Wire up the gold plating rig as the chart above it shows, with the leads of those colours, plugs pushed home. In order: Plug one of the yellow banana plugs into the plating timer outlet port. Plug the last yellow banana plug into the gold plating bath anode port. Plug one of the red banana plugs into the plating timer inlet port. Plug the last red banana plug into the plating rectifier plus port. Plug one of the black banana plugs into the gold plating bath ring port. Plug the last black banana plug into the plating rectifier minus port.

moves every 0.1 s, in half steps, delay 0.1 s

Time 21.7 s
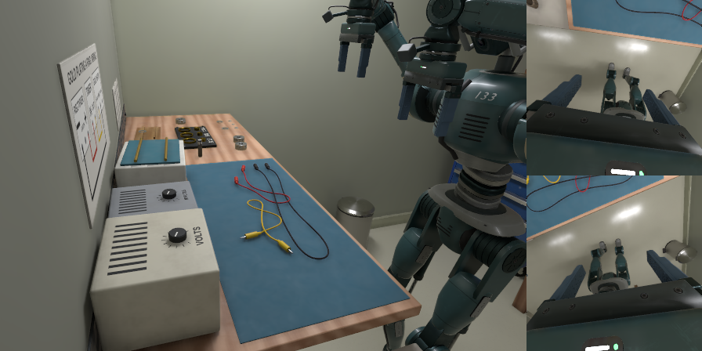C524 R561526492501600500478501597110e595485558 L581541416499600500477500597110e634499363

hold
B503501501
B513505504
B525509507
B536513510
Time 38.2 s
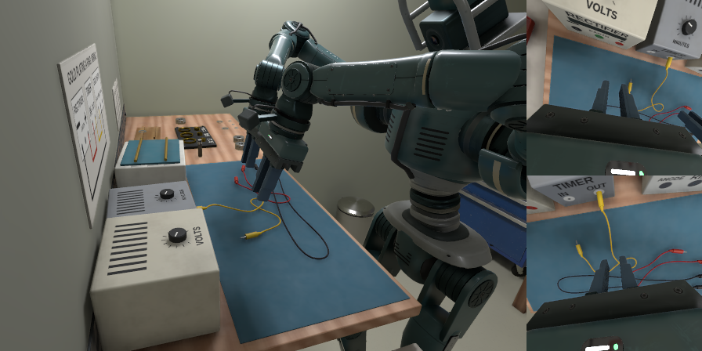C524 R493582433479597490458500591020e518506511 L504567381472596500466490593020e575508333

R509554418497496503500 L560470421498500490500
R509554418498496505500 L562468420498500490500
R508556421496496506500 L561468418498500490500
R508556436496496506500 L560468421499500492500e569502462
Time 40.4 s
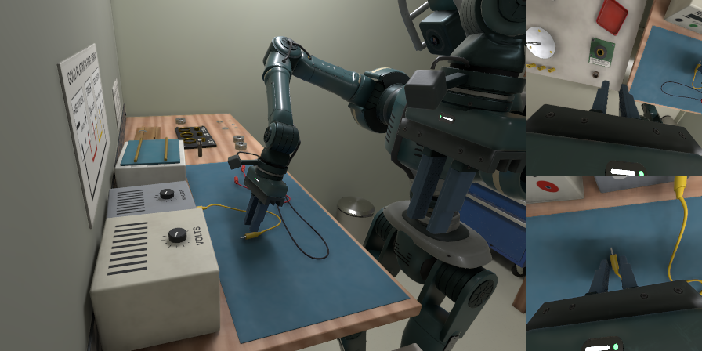C524 R496605411473595487455500589020e512516484 L545545327490599497465500594020e619515311

R505510502
R507510501
R505510502
R503510501
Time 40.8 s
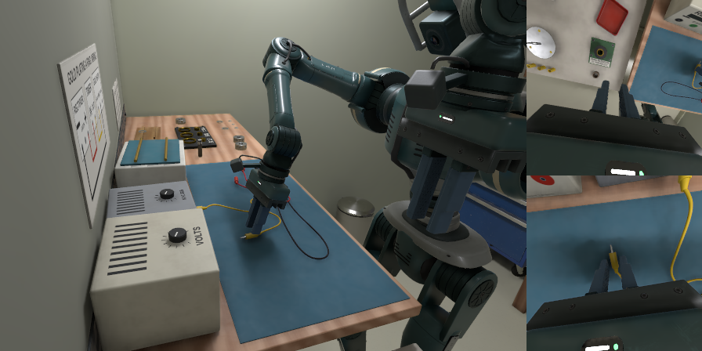C524 R497607412474596487455500589020e511517484 L545545327490599497465500594020e619515311

R502510499
R500510500
R500512500
R500512500
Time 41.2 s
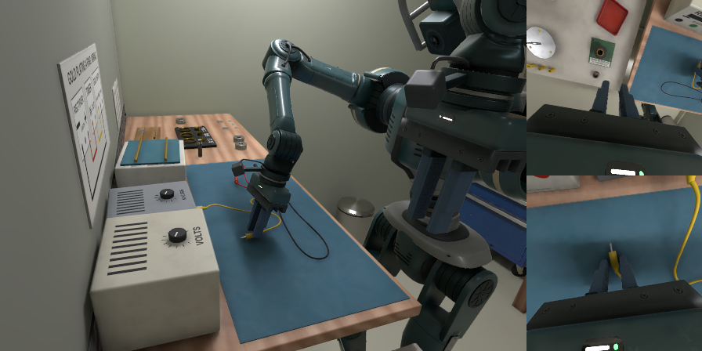C524 R498610412474596487455500589020e511518483 L545545327490599497465500594020e619515311

R500510500
R498510501
R500500500
hold
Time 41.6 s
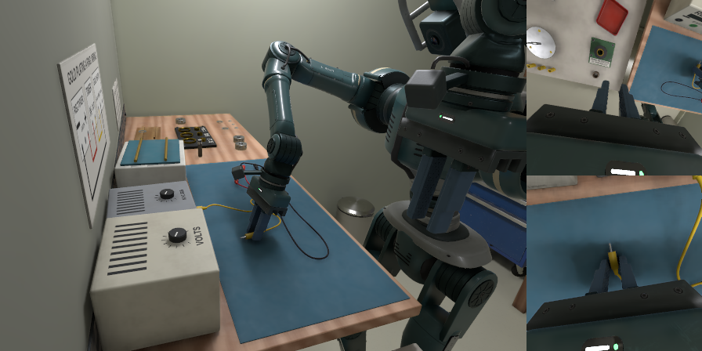C524 R498611412473595486455500589020e511519483 L545544327490599497465500594020e619515311

hold
hold
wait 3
R500500500500500500480
hold
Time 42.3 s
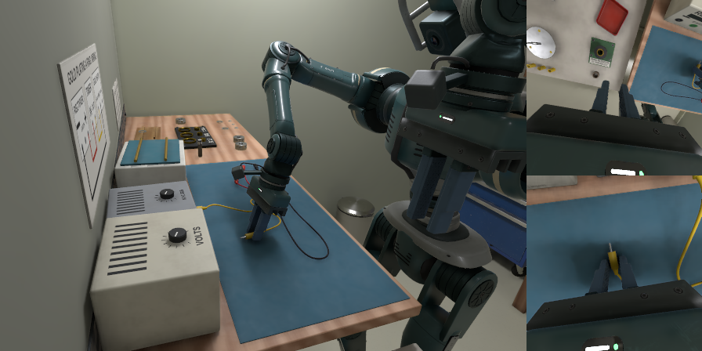C524 R498611412474596487455500589015e511519483 L545545327490599497465500594020e619515311

hold
hold
hold
hold
R498484501
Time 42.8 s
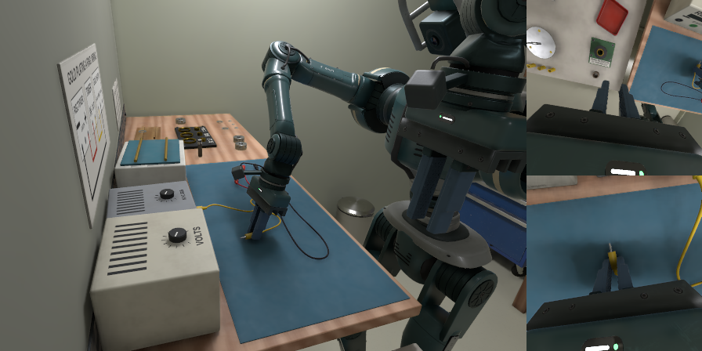C524 R498611412474596487455500589011e511519483 L545545327490599497465500594020e619515311

R496468506
R491450519500504500500
R482436534500506500500
R471434549500508500500
